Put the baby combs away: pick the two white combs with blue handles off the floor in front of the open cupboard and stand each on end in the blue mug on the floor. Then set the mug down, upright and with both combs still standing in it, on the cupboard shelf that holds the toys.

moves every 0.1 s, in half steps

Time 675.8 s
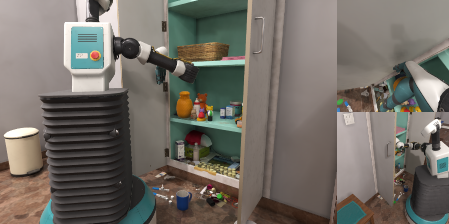C511 R487523633500600500489500599096t515488623i521606624m504606625r487607622l472604602e532505546

R497496499
hold
Ri501500500r500489501l500498501
Ri502500500m501500500r500458494l502476507
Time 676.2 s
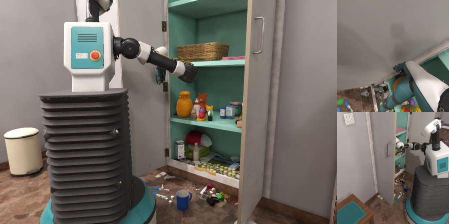C511 R487523633500600500489500599096t515488623i522605624m504606625r487599622l472602604e532505546

Ri502500500m502500500r502437467l506446496
Rm502500500r503451448l507440468
Rl505463455
Rl501490465
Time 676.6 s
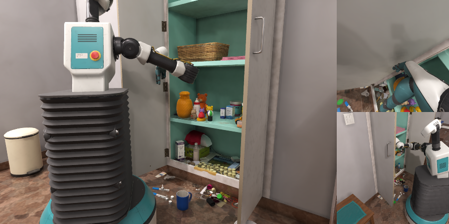C511 R487523633500600500489500599096t515488623i523606624m506606625r490540572l479538570e532505546

Rl500500486
Rt500501500i500499500m500499500r500500495l500501494
R505516496496498500500t500512501i500485501m500488500
R515548494487492501500
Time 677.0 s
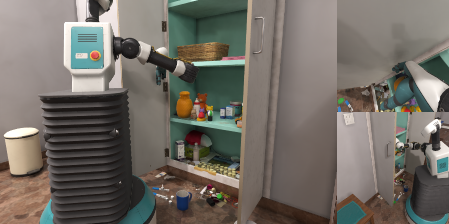C511 R488525633500600498488502599087t515495624i523596626m506599625r490540567l479539560e532505546

R525574492484490502500t500514501i501487500m500488500
R528586489483488505500t500512500i501489500m500488500
R531590486483488507500t500513500i500488500m500488500
R534594482484486508500t500512500i500489500m500488500
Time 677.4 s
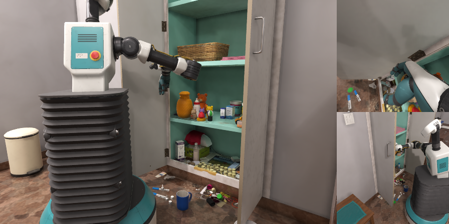C511 R494543630497599485479514597056t515511624i524580625m506584625r490540566l479539560e535501541

R535600480487486511500t500510500i500495500m500490500
R534606478493484514500t500503500i500496500m500495500
R531610475498484516500t500502500i500498500m500496500
R528612474505486517500t500503500i500497500
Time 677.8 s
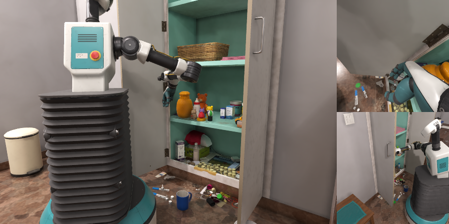C511 R500562626490597479469517594044t515517624i524576625m506577625r490540566l479539560e534503536

R526610475512488519500t501513498i499493499m500493498r500500497l500500498
R521612472519490521500t500504499i500498499m500497499r500500499l501500500
R517612472523494519500t500497500i500502500m500502500r500500501
R514614469528500517500l500500501
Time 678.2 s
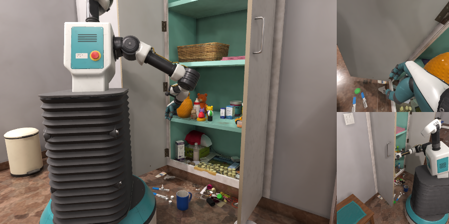C511 R504588621477597491461499592038t515521624i524574625m506574625r490540566l479539559e531513529

R508614467532504515500i500503501
R502614463533508513500
R498614462533516506500
R492612462530524501500
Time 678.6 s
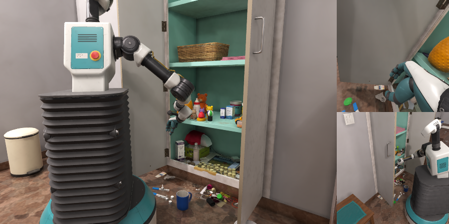C511 R505611615469594514470476592042t515518624i524576626m506576625r490540566l478539560e522526522

R486604465525530499500
R484592470517534495500
R482580475510538494500
R479572474506540493500
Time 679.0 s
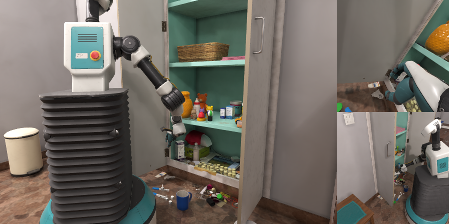C511 R502630610477592531492467594042t515518624i524576626m506576625r490540566l478539560e510537516

R480564476502540493500
R480560476498540494500
R479558478496540495500
R476558477494540496500
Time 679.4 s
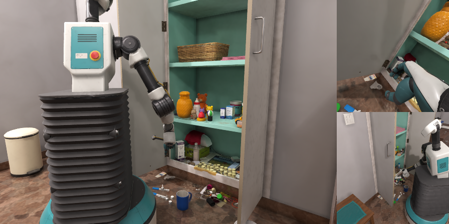C511 R498643605489594534517468593042t515518624i524576626m506576625r490540566l478539560e498545513

R474560478490540495500
R472562479488540496500
R472566477483538496500
R468572474480536497500
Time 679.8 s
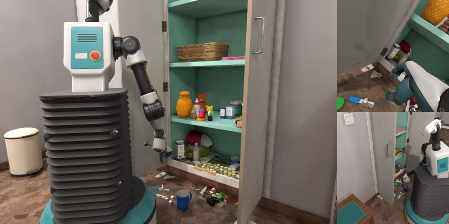C511 R493656601500596526541476588042t515518624i524576626m506576625r490540566l478539560e485551516

R466574473475532497500
R463572472473526498500
R470554479478518500500
R483526490487510501500
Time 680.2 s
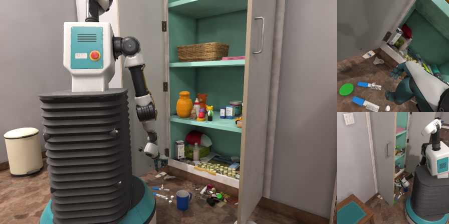C511 R487670595503599511554489583042t515518624i524576626m506576625r490540566l478539560e474555527

R494506496496504500500
hold
hold
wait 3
R500492500
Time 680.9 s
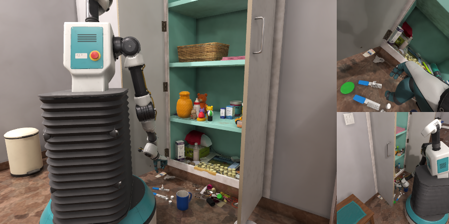C511 R487670595504599510555490583042t515518624i524576626m506576625r490540566l478539560e473555529

hold
hold
hold
R501498497
R500510496e502512499
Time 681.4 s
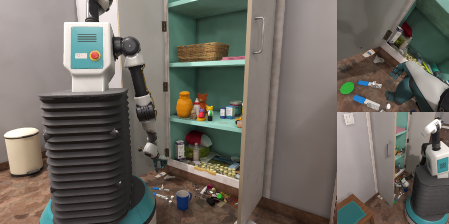C511 R487670595504599510555490583042t515518624i524576626m506576625r490540566l478539560e474555528

R501526491497500499500e504530494
R500546489e504548494
R502556493e502556499
R499556498e501558502
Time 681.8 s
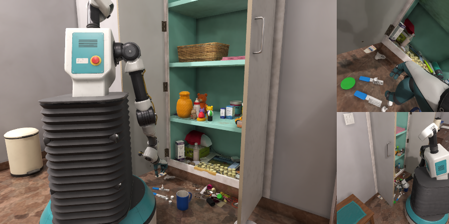C511 R487678593504600508555491583042t515518624i524576626m506576625r490540566l478539560e474562528

R499548498e506556493
R498540501e510554487
R501536502e511552485
R500536504e512552487
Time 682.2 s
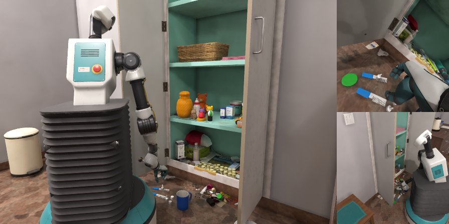C511 R487688593504600508555491583042t515518624i524576626m506576625r490540566l478539560e475573526

R500534504e512552487
R499524509503500501500e516548481
R498508512e515534483
R499496509
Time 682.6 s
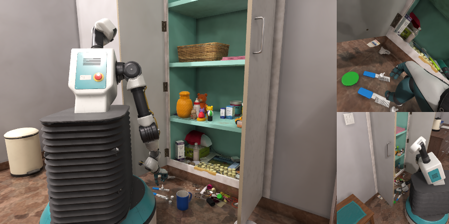C511 R487694594504600509555491583042t515518624i524576626m506576625r490540566l478539560e478583522

R500492506502500499500
hold
hold
hold
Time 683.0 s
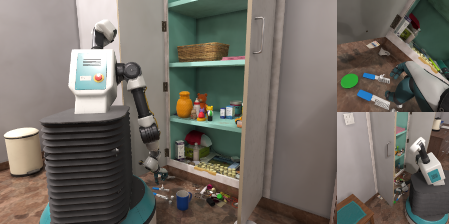C511 R487693595504599510555490583042t515518624i524576626m506576625r490540566l478539560e478583522

R488516496497498503500t500502500i500499500
R474534493493496505500t500508499i500496499m500497499r500500499l500500499
R467542494491494506500t500502500i500498499m500498500l501500500
R465540494490492506500t500506499i500496499m500497499l501500499
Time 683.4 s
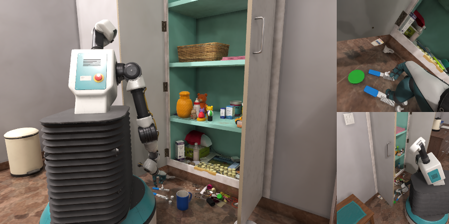C511 R483699594501600506554494584035t515523624i524573625m506574624r490540566l479539559e475584526

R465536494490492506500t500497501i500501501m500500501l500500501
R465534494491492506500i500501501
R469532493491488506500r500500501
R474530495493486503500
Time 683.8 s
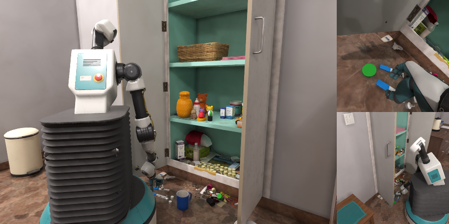C511 R476707593497600500548502588038t515521625i524573626m506574625r490540566l478539560e471586535

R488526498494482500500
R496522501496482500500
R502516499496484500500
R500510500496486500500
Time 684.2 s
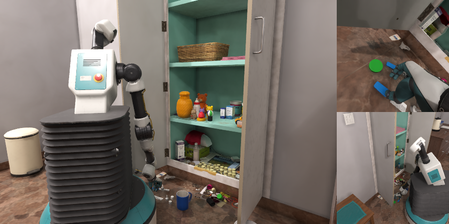C511 R475712593497600496537505593038t515520625i524573626m506574625r490540566l478539560e468586545

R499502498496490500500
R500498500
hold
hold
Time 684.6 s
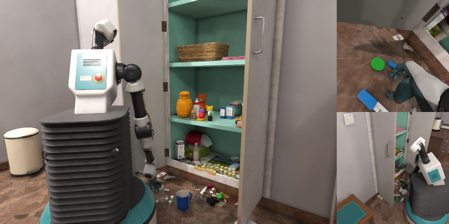C511 R475713593497600494533507594038t515520625i524573626m506574625r490540566l478539560e467586548

hold
R502490499504486505500t500495500i500505500m500505500
R504484499509472512500t500483500i500517500m500517500e510500470
R504482494507472512500t500472500i500527500m500527500e522498470
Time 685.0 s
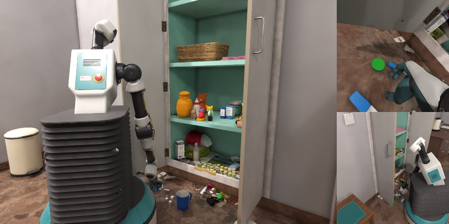C511 R475712593494600496525506597051t515514625i524580626m506580626r490540566l478539560e468586546

R498482494506478509500t500474498i500526498m500526499e529496482
R502482499507482506500t500484498i500515498e536492499
R500484500507482506500m500507500
R503484501507482506500m500502500
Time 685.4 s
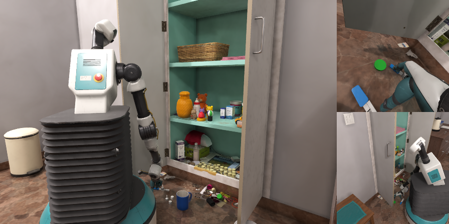C511 R475710592490599498512503599096t515489623i524606624m506605625r490540566l478539560e474585543

R498480494506474509500
R497474488504466511500
R493468481504458511500
R490464476504450511500
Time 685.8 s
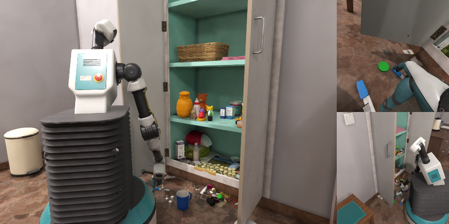C511 R474706591483599499489499599096t515488623i524606624m506607625r490540566l478539560e477584538

R489464472502444510500
R488470470500440506500
R485478472500442504500
R485486474498440501500
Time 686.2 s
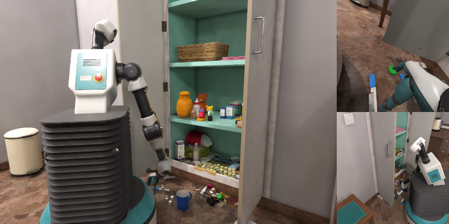C511 R471700585480598492452497587096t515488623i524606624m506607625r490540566l478539560e481583535

R485494478497440497500
R483502479496442495500
R482506477496444495500
R483506479495446493500
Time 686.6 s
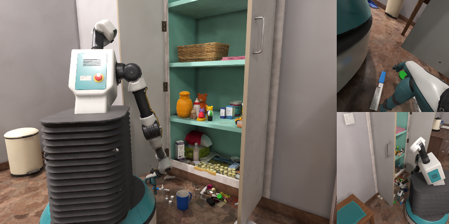C511 R469701580488598483421501561096t515488623i524606624m506607625r490540566l478539560e479584542

R483504479495450493500
R486504480496454495500
R487502479497456497500
R489500483497460497500
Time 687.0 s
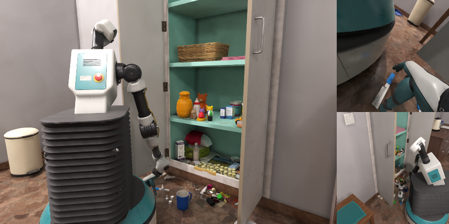C511 R466703576497598478406505532096t515488623i524606624m506607625r490540566l478539560e474584549

R490498487497470497500
R493496494499484498500
hold
hold
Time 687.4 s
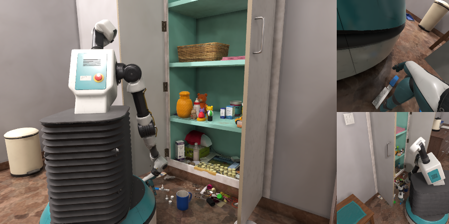C511 R465703574502597477402506519096t515488623i524606624m506607625r490540566l478539560e472584551

R499496498500500500500
hold
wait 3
Ri499500500m500497500
Ri497500500m499481498
